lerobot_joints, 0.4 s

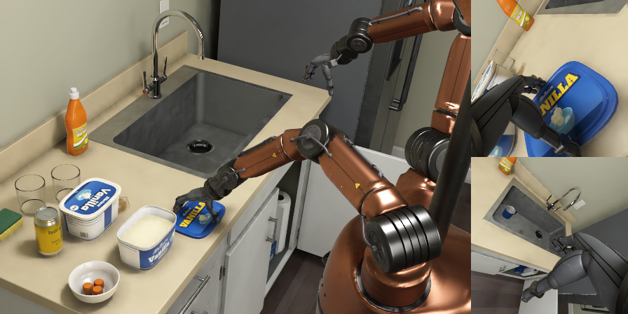R joints -37 -8 -58 120 -55 26 38, 398 -405 346, 0 0 -100, 90 -43 0, 81, tips 13 -10 103, 18 89 104, 3 90 105, -11 90 102. L joints -46 96 -48 66 42 10 9, 602 -94 9, -1 0 -100, -100 0 1, 81, tips 13 23 96, 18 -100 98, 3 -101 99, -11 -101 95. Torso joints 290. Camera -24 1171 1138, 32 -77 -55, -90 -43 7
{"right_j1.pos": -37.2, "right_j2.pos": -7.6, "right_j3.pos": -58.1, "right_j4.pos": 120.4, "right_j5.pos": -55.3, "right_j6.pos": 26.3, "right_j7.pos": 38.2, "right_grip.pos": 100, "right_thumb_x.pos": 12.5, "right_thumb_y.pos": -10.3, "right_thumb_z.pos": 103.3, "right_index_x.pos": 17.7, "right_index_y.pos": 89.0, "right_index_z.pos": 104.3, "right_middle_x.pos": 3.3, "right_middle_y.pos": 89.6, "right_middle_z.pos": 105.3, "right_ring_x.pos": -10.5, "right_ring_y.pos": 89.9, "right_ring_z.pos": 102.2, "left_j1.pos": -46.5, "left_j2.pos": 96.2, "left_j3.pos": -47.5, "left_j4.pos": 65.5, "left_j5.pos": 41.9, "left_j6.pos": 10.2, "left_j7.pos": 8.8, "left_grip.pos": 100, "left_thumb_x.pos": 13.1, "left_thumb_y.pos": 23.3, "left_thumb_z.pos": 95.6, "left_index_x.pos": 17.7, "left_index_y.pos": -100.1, "left_index_z.pos": 97.8, "left_middle_x.pos": 3.2, "left_middle_y.pos": -100.6, "left_middle_z.pos": 98.8, "left_ring_x.pos": -10.8, "left_ring_y.pos": -100.6, "left_ring_z.pos": 95.4, "t1.pos": 290.3}

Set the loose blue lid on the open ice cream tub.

{"right_j1.pos": -37.2, "right_j2.pos": -7.5, "right_j3.pos": -58.2, "right_j4.pos": 120.3, "right_j5.pos": -55.2, "right_j6.pos": 26.3, "right_j7.pos": 38.1, "right_grip.pos": 100, "right_thumb_x.pos": 12.5, "right_thumb_y.pos": -10.3, "right_thumb_z.pos": 103.3, "right_index_x.pos": 17.8, "right_index_y.pos": 89.0, "right_index_z.pos": 104.3, "right_middle_x.pos": 3.3, "right_middle_y.pos": 89.6, "right_middle_z.pos": 105.3, "right_ring_x.pos": -10.6, "right_ring_y.pos": 89.9, "right_ring_z.pos": 102.2, "left_j1.pos": -50.7, "left_j2.pos": 90.1, "left_j3.pos": -40.0, "left_j4.pos": 80.9, "left_j5.pos": 41.2, "left_j6.pos": -0.2, "left_j7.pos": 6.2, "left_grip.pos": 100, "left_thumb_x.pos": 13.1, "left_thumb_y.pos": 20.2, "left_thumb_z.pos": 97.6, "left_index_x.pos": 17.7, "left_index_y.pos": -95.2, "left_index_z.pos": 100.8, "left_middle_x.pos": 3.2, "left_middle_y.pos": -96.6, "left_middle_z.pos": 100.8, "left_ring_x.pos": -10.8, "left_ring_y.pos": -101.6, "left_ring_z.pos": 95.4, "t1.pos": 290.1}
